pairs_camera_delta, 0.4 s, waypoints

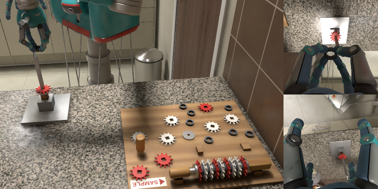R -431 -311 1089, 0 81 59, 71 42 -57, 126, tips 0 -73 123, 72 0 123, 0 72 123, -72 0 123. L -325 -150 910, 0 82 58, -63 45 -63, 21, tips 0 17 122, 17 0 122, 0 -17 122, -17 0 122. Base. Camera 1568, 0 -81 -59

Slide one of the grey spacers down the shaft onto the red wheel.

R: position x=+0 y=+0 z=+0 | L: position x=-25 y=-1 z=+21 rotation rx=+0.1 ry=-0.1 rz=+0.1 grip=-15 thumb thumb_x=+0 thumb_y=-12 thumb_z=-6 index index_x=-17 index_y=+1 index_z=-8 middle middle_x=+0 middle_y=+17 middle_z=-8 ring ring_x=+17 ring_y=+1 ring_z=-8 | base forward=+0 left=+0 turn_left=+0.0
